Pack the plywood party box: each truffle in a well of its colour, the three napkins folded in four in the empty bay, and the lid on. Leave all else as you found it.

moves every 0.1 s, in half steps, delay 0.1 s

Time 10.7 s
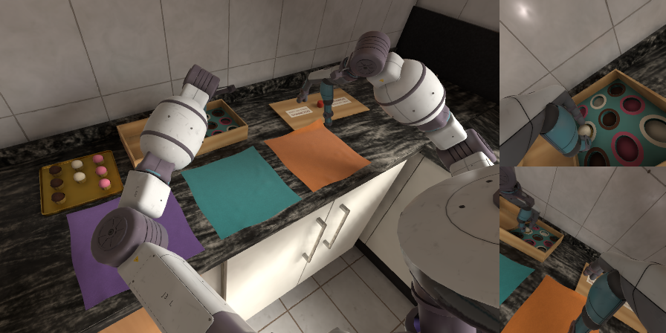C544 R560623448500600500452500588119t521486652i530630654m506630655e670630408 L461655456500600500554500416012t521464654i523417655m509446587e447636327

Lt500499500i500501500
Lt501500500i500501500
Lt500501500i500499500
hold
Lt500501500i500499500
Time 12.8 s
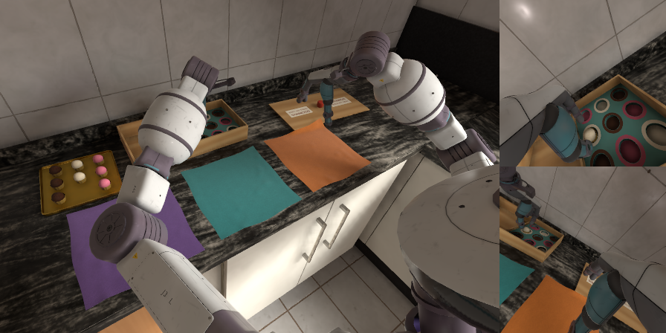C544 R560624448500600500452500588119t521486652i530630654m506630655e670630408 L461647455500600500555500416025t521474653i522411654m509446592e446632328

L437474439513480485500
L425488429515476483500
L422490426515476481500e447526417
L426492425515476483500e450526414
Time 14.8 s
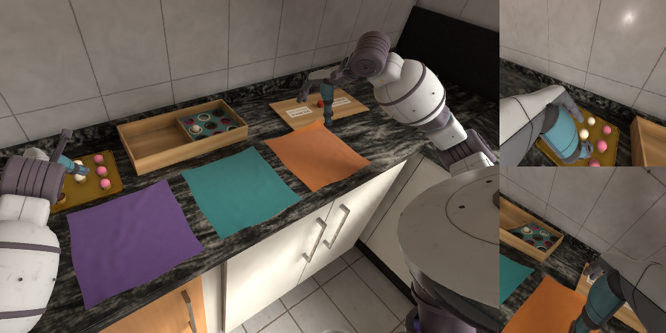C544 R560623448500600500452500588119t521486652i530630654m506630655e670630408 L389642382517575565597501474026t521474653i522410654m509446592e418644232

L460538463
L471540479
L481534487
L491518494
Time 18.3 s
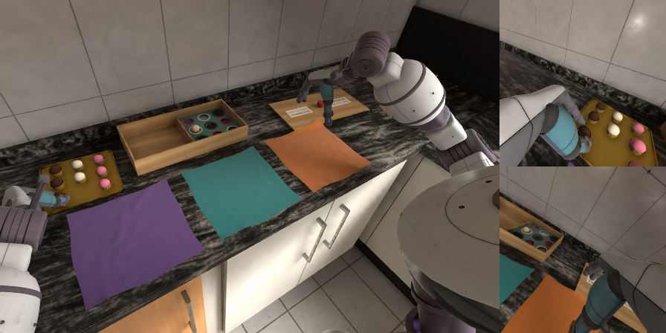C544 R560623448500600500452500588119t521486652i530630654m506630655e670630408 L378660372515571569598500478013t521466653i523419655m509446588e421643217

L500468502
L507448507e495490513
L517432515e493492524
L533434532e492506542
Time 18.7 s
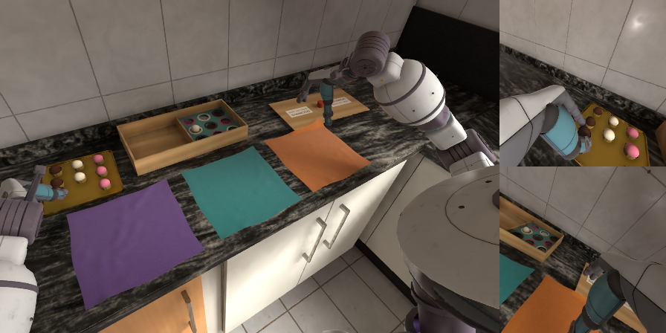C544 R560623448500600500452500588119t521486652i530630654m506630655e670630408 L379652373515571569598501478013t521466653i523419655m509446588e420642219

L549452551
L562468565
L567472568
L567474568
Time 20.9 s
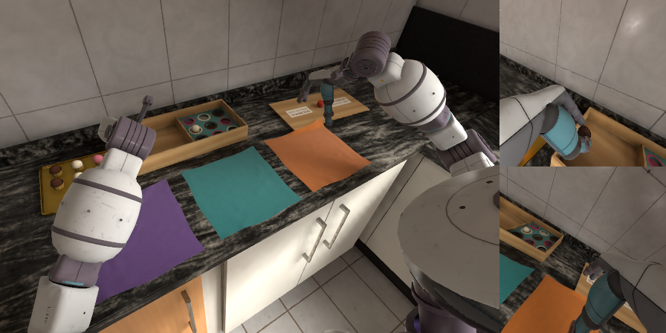C544 R561624448500600500452500588119t521486652i530630654m506630655e670630408 L422639418515571569598501478013t521466653i523419655m509446588e423654273

Le479446478
Le482446481
Le482442481
Le484444483
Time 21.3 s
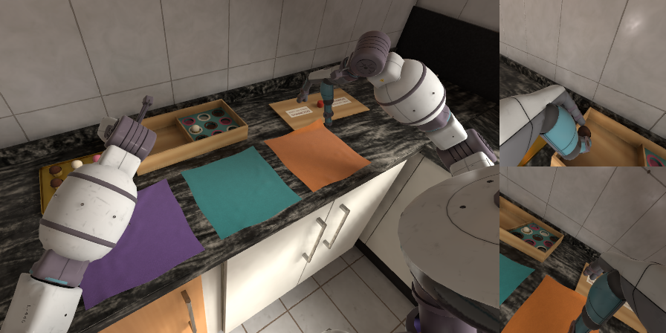C544 R560623448500600500452500588119t521486652i530630654m506630655e670630408 L422639418514571569598501479013t521466653i523419655m509446588e419642269

Le487446484
Le489448488
Le492452489
Le494452489
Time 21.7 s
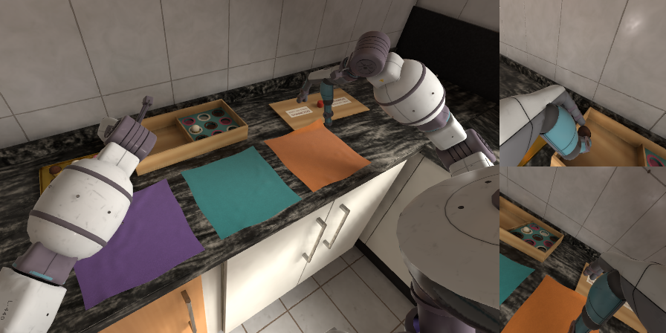C544 R560624448500600500452500588119t521486652i530630654m506630655e670630409 L422639418514571569598501479013t521466653i523419655m509446588e416630266

Le494452491
Le496454493
Le496454493
Le496450493
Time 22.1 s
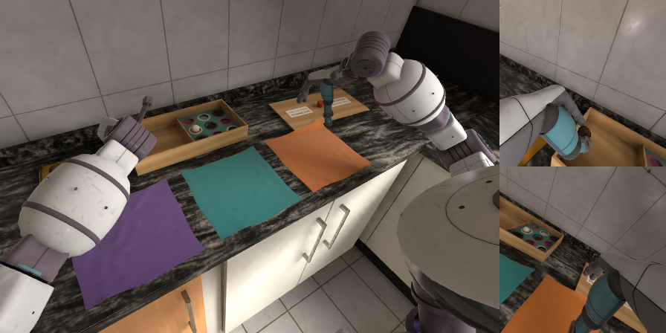C544 R560624448500600500452500588119t521486652i530630654m506630655e670630408 L422639418515571569598501479013t521466653i523419655m509446588e415621264

Le500460498
hold
hold
hold
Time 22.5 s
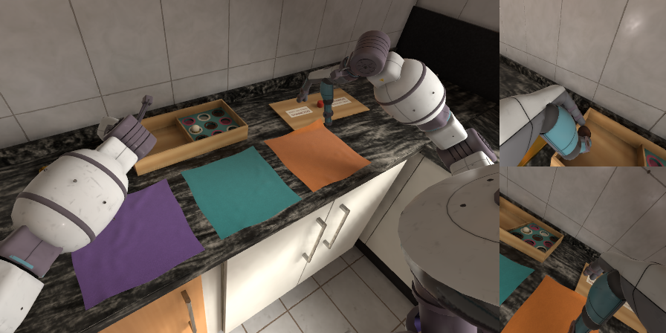C544 R560623448500600500452499588119t521486652i530630654m506630655e670629408 L422638418515571569598501478013t521466653i523419655m509446588e414612263

hold
hold
L515500513
L531500531
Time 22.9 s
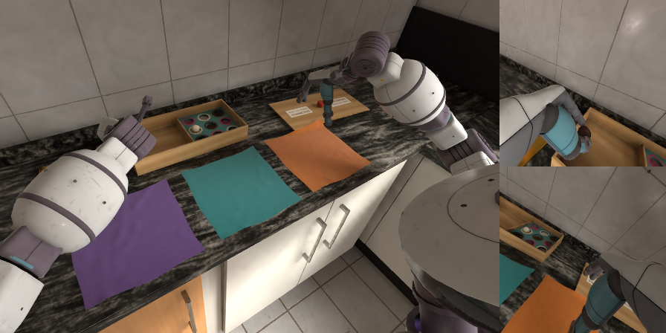C544 R560624448500600500452500588119t521486652i530630654m506630655e670630408 L422639418515571569598501478013t521466653i523419655m509446588e414613263

L549500553e511496563
L560500568e516492578
L567500572500500500500e521496586
L567498570e525498587
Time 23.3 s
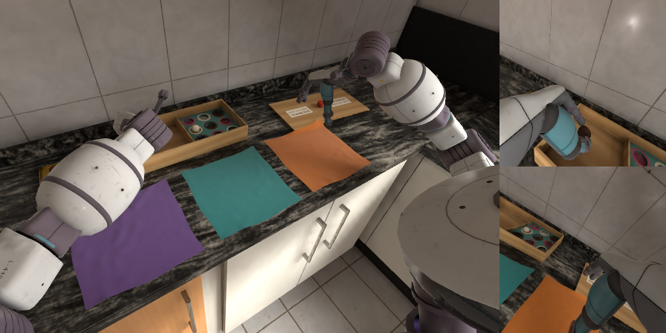C544 R560624448500600500452500588119t521486652i530630654m506630655e670630408 L431639428515571568598500478013t521466653i523419655m509446588e417612275

L567498568e527498584
L567502570e531500586
L565500573e535500585
L567498572502500500500e539498584
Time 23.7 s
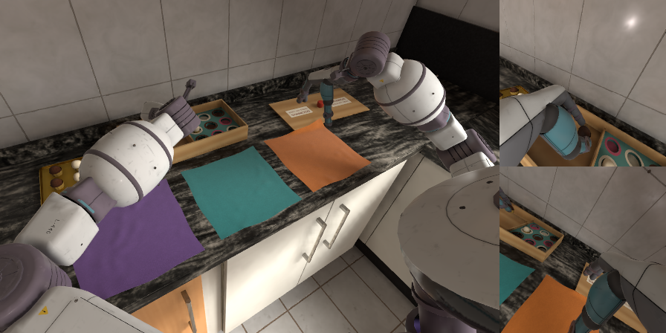C544 R560624448500600500452500588119t521486652i530630654m506630655e670630408 L446639443515571568598500478013t521466653i523419655m509446588e422612293

L569500570e540498578
L567498570e547498580
R500500500 L567500570e551498580
L567502570e552498575
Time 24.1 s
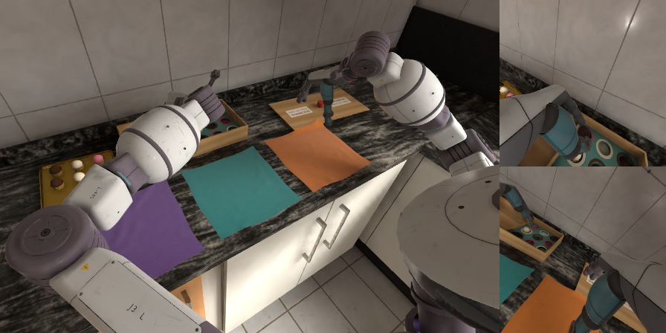C544 R560623448500600500452500588119t521486652i530630654m506630655e670630408 L460639458516571569598500478013t521466653i523419655m509446588e431612310

L563510569e553504571
L556516566e554508567
L542528557e548514556
L530536547e539518543
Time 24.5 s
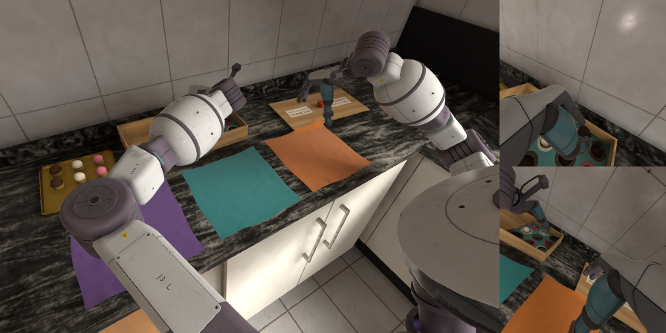C544 R560624448500600500452500588119t521486652i530630654m506630655e670630408 L474641473516571568598500478013t521466653i523419655m509446588e443612326

L517536533e529518531
L511528522e518514517
L504514511
hold
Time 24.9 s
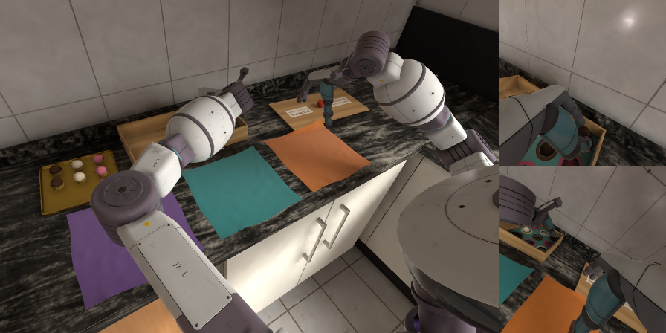C544 R560624448500600500452500588119t521486652i530630654m506630655e670630408 L478648481515571569598500478013t521466653i523419655m509446588e450615333

L502498500
hold
hold
hold
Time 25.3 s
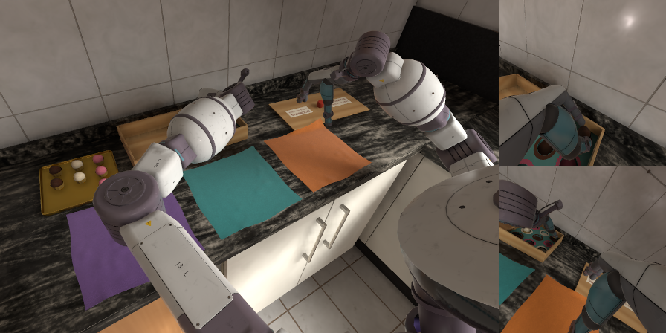C544 R560624448500600500452500588119t521486652i530630654m506630655e670630408 L479648482515571569598500478013t521466653i523419655m509446588e450616334

L498500500
L498500498
hold
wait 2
L500508502
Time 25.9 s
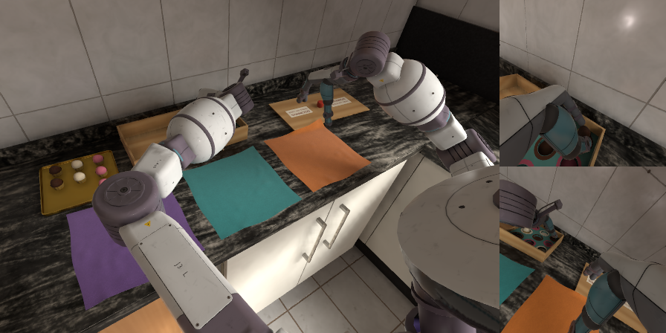C544 R560624448500600500452500588119t521486652i530630654m506630655e670630408 L479648482515571569598500478013t521466653i523419655m509446588e450616333

L501516504
L501522504
L501522504
L501522504
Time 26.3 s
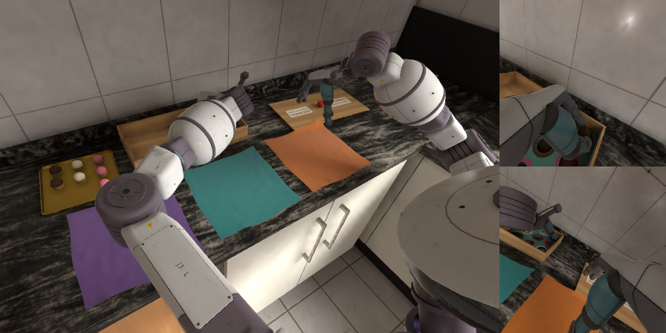C544 R560624448500600500452500588119t521486652i530630654m506630655e670630408 L479652482515571569598500478013t521466653i523419655m509446588e450618334

L503518504
L500512502
Le500496500
hold
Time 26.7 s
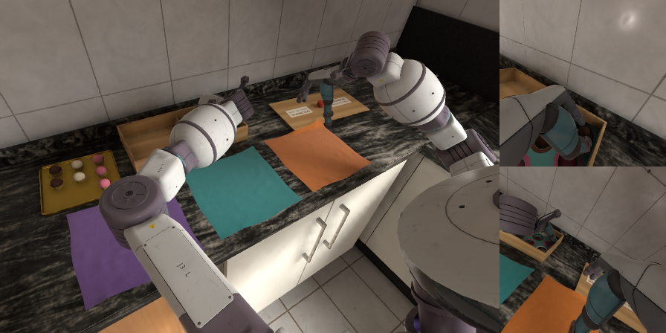C544 R560624448500600500452500588119t521486652i530630654m506630655e670630408 L479655483515571569598500478013t521466653i523419655m509446588e451620334

hold
Lt501498500
L500500500t500499500i500501500
Lt500501500i500499500
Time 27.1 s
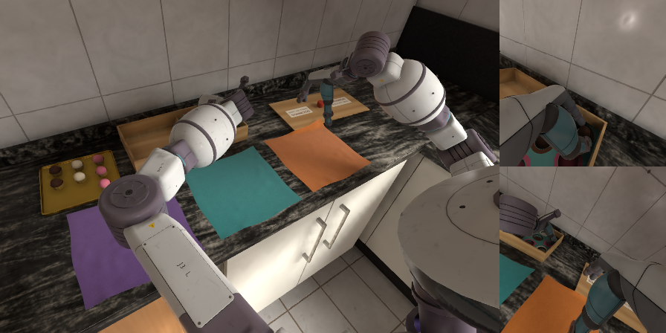C544 R560624448500600500452500588119t521486652i530630654m506630655e670630408 L479655483515571569598500478013t521466653i523419655m509446588e451619334

hold
Lt500501500i500499500
Lt500501500i500498500
Lt500503500i500497500
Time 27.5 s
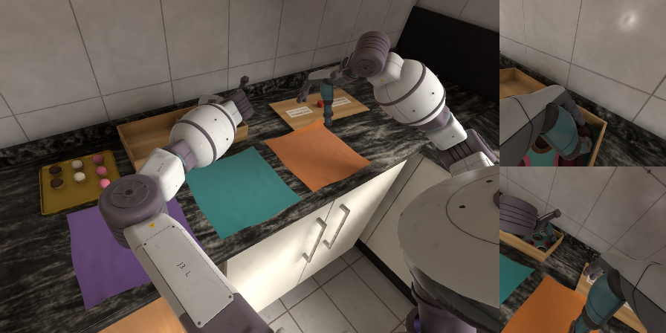C544 R560624448500600500452500588119t521486652i530630654m506630655e670630408 L479655483515571569598500478015t521467653i523418655m509446588e451619334

Lt500502500i499496500m500500502
Li499498500m500500503
hold
Lm500500503
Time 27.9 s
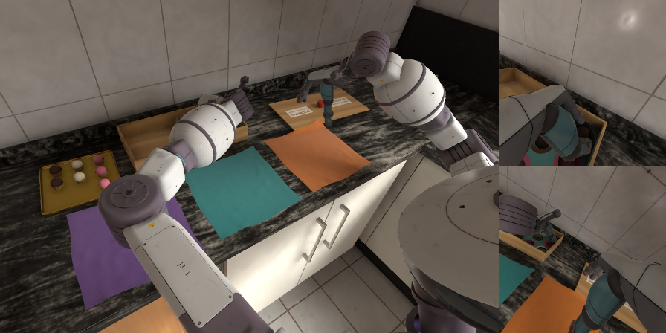C544 R560624448500600500452500588119t521486652i530630654m506630655e670630408 L479655483515571569598500478018t521469653i522414655m509446590e451619334

Lt500501501
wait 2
L499480496
L496458489
L482436473e478468480
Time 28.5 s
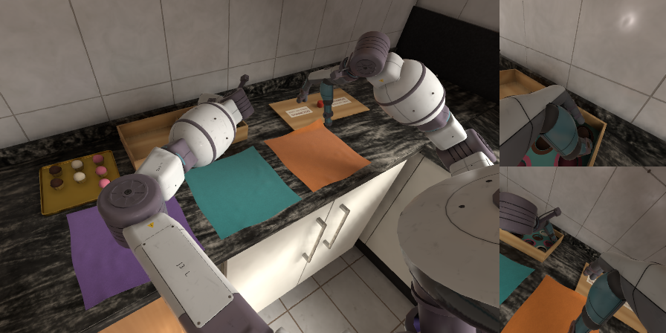C544 R560624448500600500452500588119t521486652i530630654m506630655e670630408 L479652483515571569598500478019t521470654i522414655m509446592e451619334

L469434457e462464461
L454446444e451472447
L446472433500500498500e444486436
L440488426e440496424
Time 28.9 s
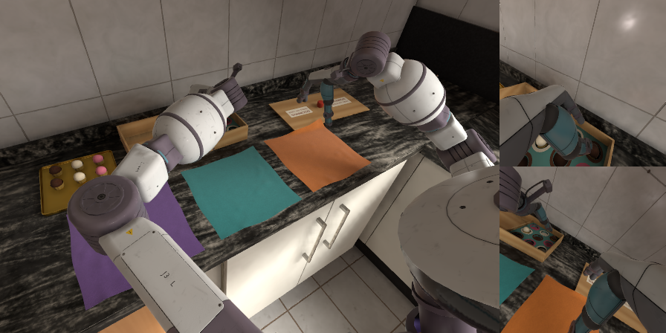C544 R560624448500600500452500588119t521486652i530630654m506630655e670630408 L471640473515571569598500478019t521470654i522414655m509446592e443612327

L438498423e444502423
L437502421e445504417
L438500423e448502414
L438502423e455502417
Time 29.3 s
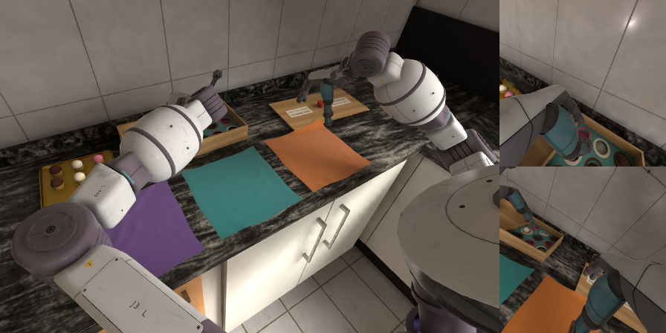C544 R560624448500600500452500588119t521486652i530630654m506630655e670630408 L458639456515570569598500479019t521470654i522414655m509446592e431612310

L438500423e458500414
L439502420e462502414
L439502420e466504413
L438500423e470500410
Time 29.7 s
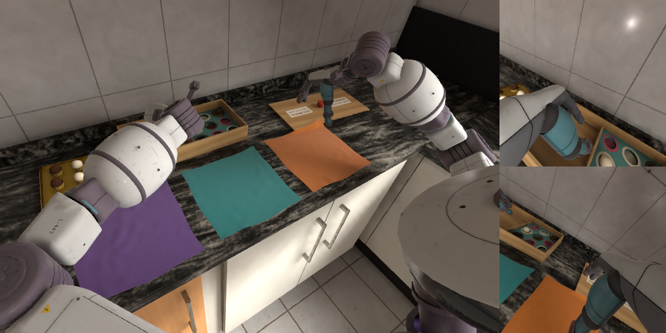C544 R560624448500600500452500588119t521486652i530630654m506630655e670630408 L445640439515570569598500479019t521470654i522414655m509446592e422613291

L437502421e474500409
L437502421e478502409
L438500423e482502408
L438502423e486500407
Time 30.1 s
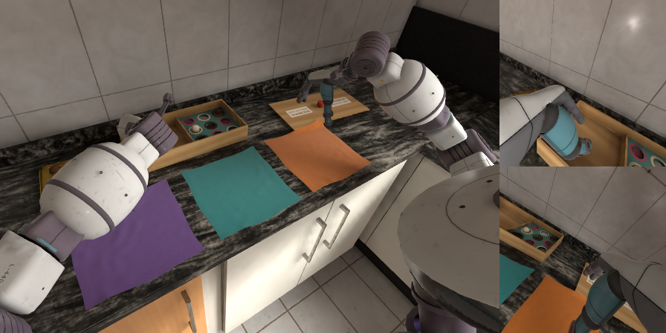C544 R560624448500600500452500588119t521486652i530630654m506630655e670630408 L431640422515570569598500479019t521470654i522414655m509446592e416613271

L439502420e490500408
L437502421e493498405
L438502423
L440510424
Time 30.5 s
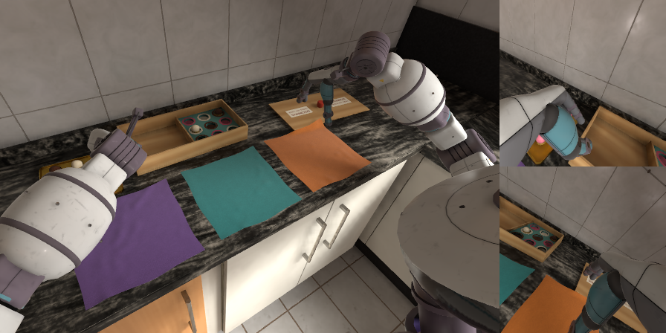C544 R560623448500600500452500588119t521486652i530630654m506630655e670630408 L418640405516570569598500478019t521470654i522414655m509446592e413613251

L445524429
L454534442
L462540454
L473536467
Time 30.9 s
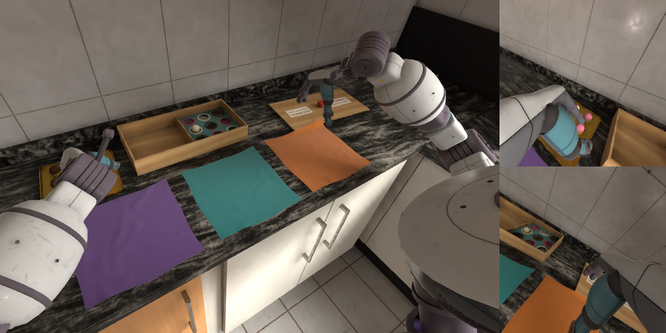C544 R560623448500600500452500588119t521486652i530630654m506630655e670630408 L407645391516571569598500478019t521470654i522414655m509446592e414615234

L481526477
L491512487
hold
L500500500
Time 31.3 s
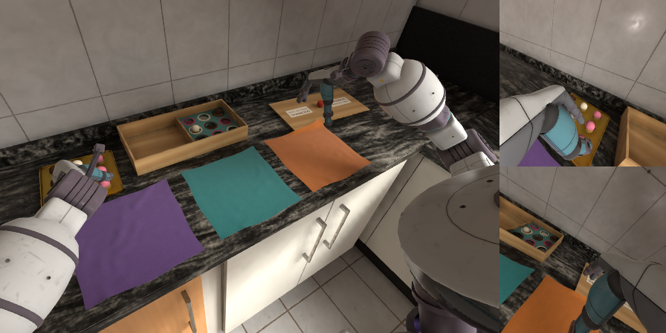C544 R560624448500600500452500588119t521486652i530630654m506630655e670630408 L404650387516570569598500478019t521470654i522414655m509446592e415616228

hold
L500502500
L500512500t501504500i500496500
L500524500
L500532500
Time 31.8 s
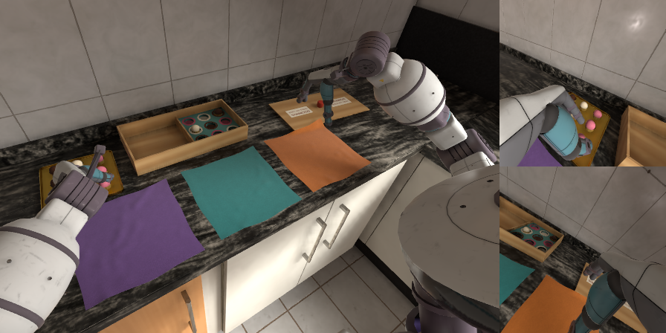C544 R560624448500600500452500588119t521486652i530630654m506630655e670630408 L404652387516571569598499478022t521472654i522413655m509446592e415617228

L500532500e500498498
L500530500
L500526500
L502518498
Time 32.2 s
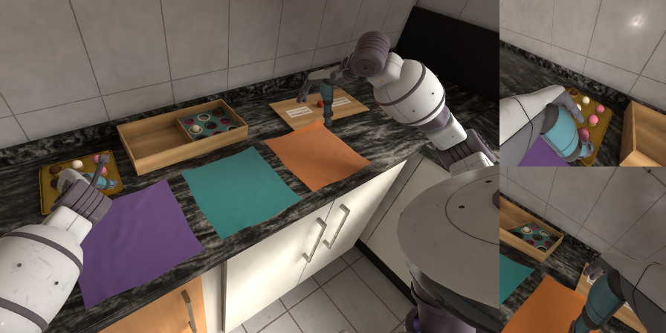C544 R560624448500600500452500588119t521486652i530630654m506630655e670630408 L404658387516571569598500478025t522474654i522410655m509446592e415617228

hold
L500500500
hold
Lt500496500i500503500
Lt500492500i501506500
Li500506500
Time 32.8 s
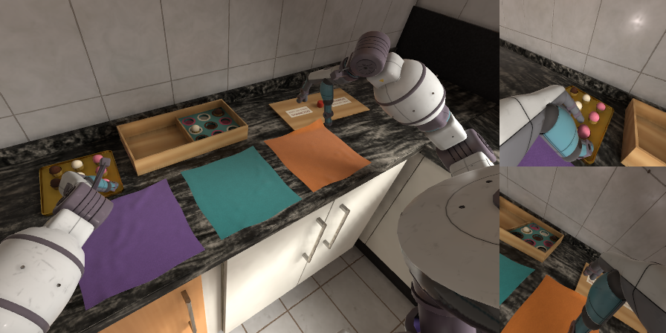C544 R560624448500600500452500588119t521486652i530630654m506630655e670630408 L404660387516571569598499478025t522473654i522411655m509446592e415618228

Lt499494500i500506500
Lt499495500i500506500
Lt500495500i501507500
Lt500498499i500503499
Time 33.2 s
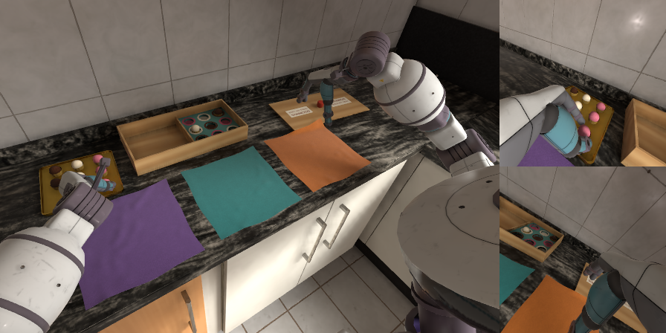C544 R560624448500600500452500588119t521486652i530630654m506630655e670630408 L404660387516571569598499478014t521466654i523417655m509446592e415618228

Lm500500498
hold
Lm500500497
hold
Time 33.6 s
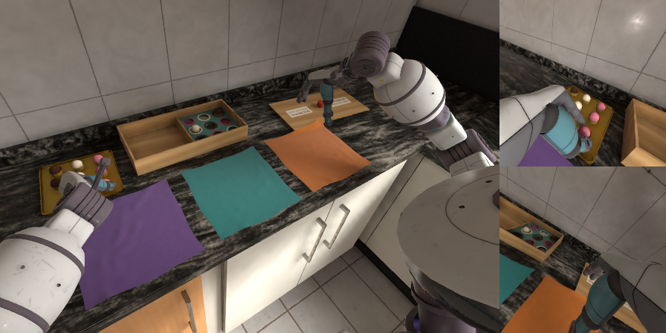C544 R560624448500600500452500588119t521486652i530630654m506630655e670630408 L404660387516571569598499478013t521466653i523418655m509446590e415618228

hold
L500478500
L502456502
L514434507
L527424515
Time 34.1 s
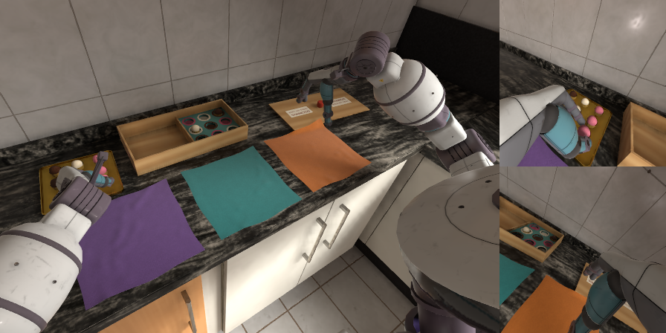C544 R560624448500600500452500588119t521486652i530630654m506630655e670630408 L404654387516571569598499478013t521466653i523418655m509446589e415617228

L541428531
L550446547e493484556
L550470567e493488579
L547490582e496492591
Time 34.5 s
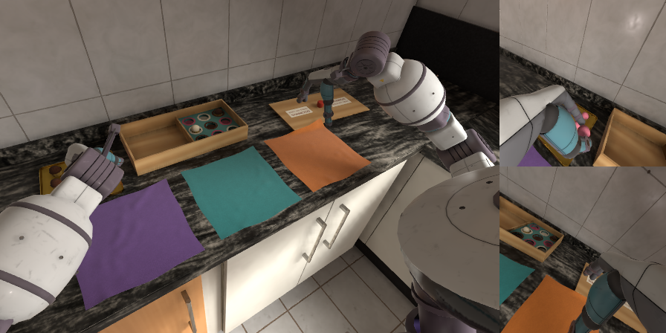C544 R560623448500600500452500588119t521486652i530630654m506630655e670630408 L413640395516571569598500478013t521466653i523418655m509446589e414614235

L546502589
L546500589
L546502587
L544498589e511496596
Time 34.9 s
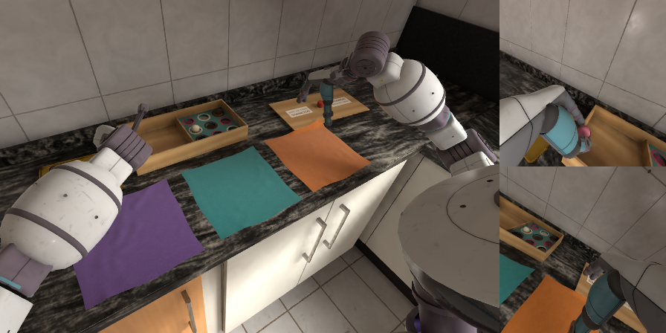C544 R560624448500600500452500588119t521486652i530630654m506630655e670630408 L423640414516571569598499478013t521466653i523418655m509446589e414613256

L546498589e515494595
L546498589e522496598
L546498587e525498595
L546498587e529498594
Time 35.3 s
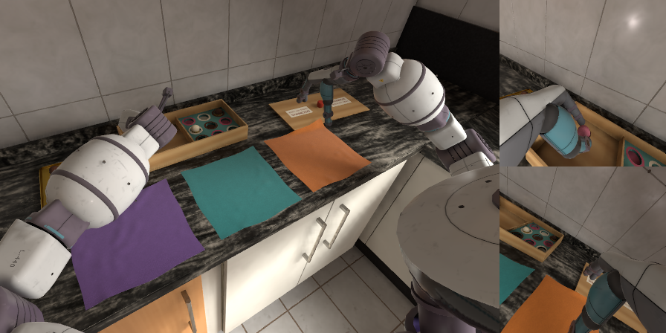C544 R560623448500600500452500588119t521486652i530630654m506630655e670630408 L433639433516571569598499478013t521466653i523418655m509446589e417613277

L546504587e533502593
L546500589e536500589
L545506585e540502588
L546512578e540504580
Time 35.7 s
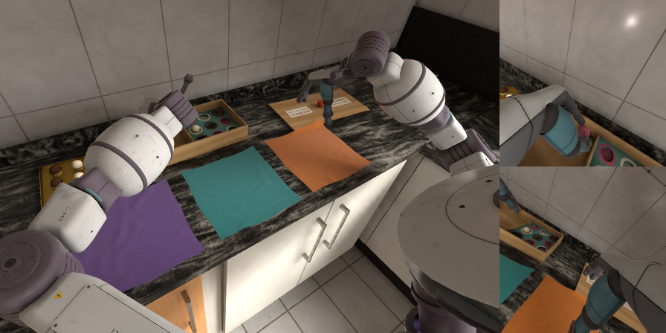C544 R560624448500600500452500588119t521486652i530630654m506630655e670630408 L443640452516571569598499478013t521466653i523418655m509446589e424613296

L541524561e535510564
L535536544e528518547
L526538529e518518529
L518528519
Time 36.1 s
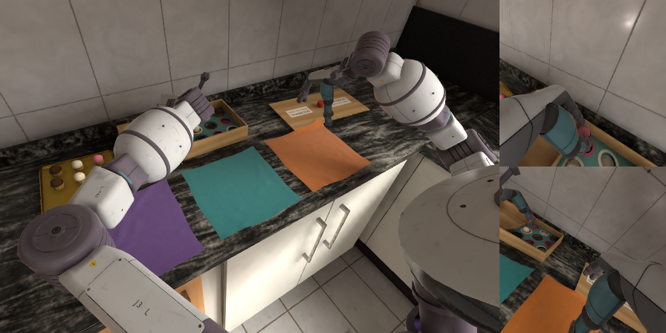C544 R560624448500600500452500588119t521486652i530630654m506630655e670630408 L452646464516571569598499478013t521466653i523418655m509446589e432615311

L508512509
hold
L500500500
hold
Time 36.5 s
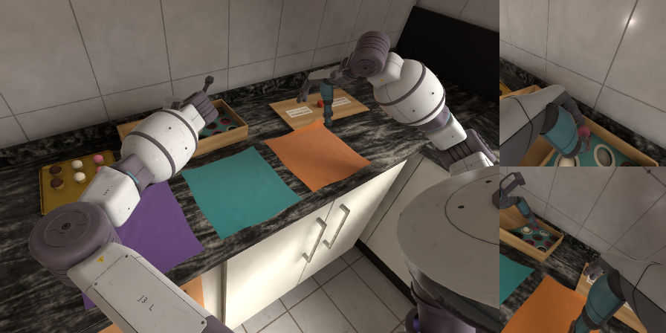C544 R560623448500600500452500588119t521486652i530630654m506630655e670630408 L453648466516571569598500478013t521466653i523418655m509446589e433616313

hold
hold
L502508500
L502516502
L501522504
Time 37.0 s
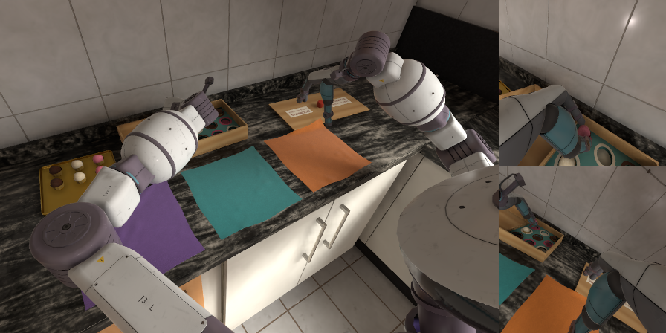C544 R560624448500600500452500588119t521486652i530630654m506630655e670630408 L453649466516571569598499478013t521466653i523418655m509446589e433617313

L499522504
L500520502
L500518502
hold
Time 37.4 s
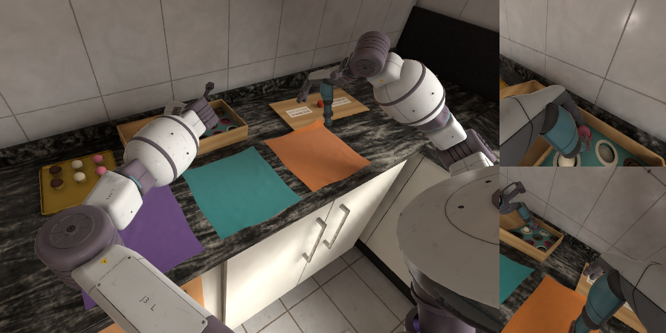C544 R560624448500600500452500588119t521486652i530630654m506630655e670630408 L453654467516571569598500478013t521466653i523418655m509446589e434619314

L500504500
hold
hold
Lt501499500i500501500
Lt501500500i500501500
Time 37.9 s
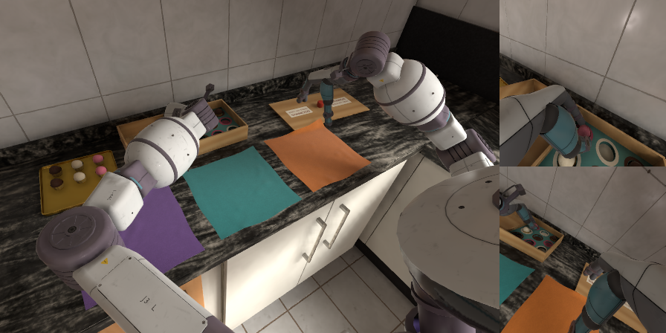C544 R560624448500600500452500588119t521486652i530630654m506630655e670630408 L453655467516571569598500478013t521466653i523418655m509446589e434620314

Lt500501500i500499500
hold
Lt500501500i500498500
Lt500502500
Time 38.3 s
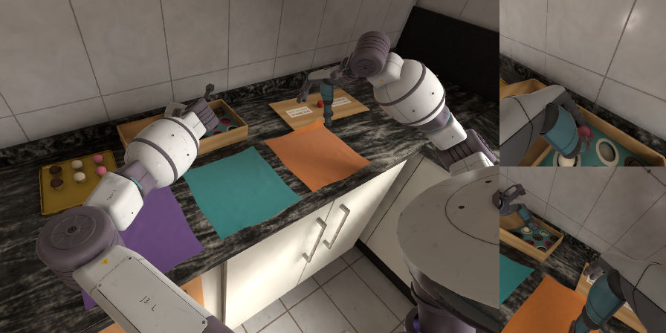C544 R560624448500600500452500588119t521486652i530630654m506630655e670630408 L453655467516571569598500478015t521467653i523417655m509446589e434620314

Lt500503500i500497500m500500501
Lm500500502
Lm500500503
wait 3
L499482496e498484498
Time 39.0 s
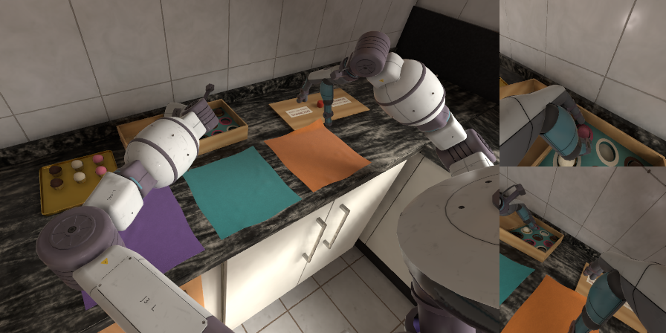C544 R560624448500600500452500588119t521486652i530630654m506630655e670630408 L453655467516571569598500478019t521470653i523414655m509446592e434620314

L496460491e495474493
L485438476e486468478
L470434461e476470464
L455448448e467478445
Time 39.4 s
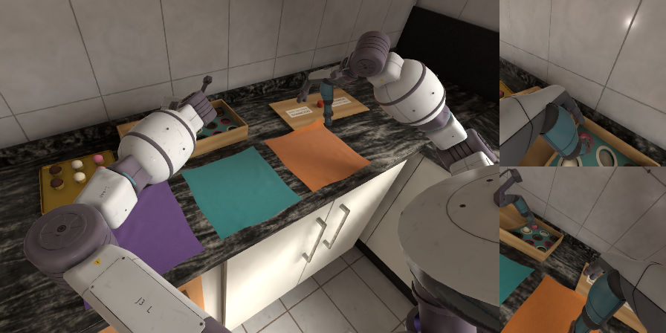C544 R560624448500600500452500588119t521486652i530630654m506630655e670630408 L451645463515570569598500479019t521470653i523414655m509446592e432616312

L444468442e465486438
L435488438e463494428
L430494434e464498423
L431502432e466504421
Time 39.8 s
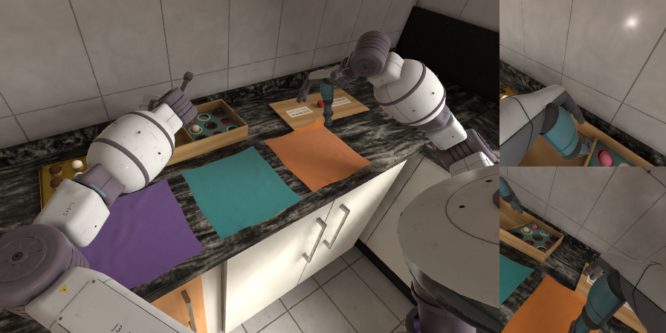C544 R560624448500600500452500588119t521486652i530630654m506630655e670630408 L439640450515571569598500479019t521470653i523414655m509446592e425612299

L432498434e470502420
L430502434e475502423
L430500434e478500423
L429502432e481502424
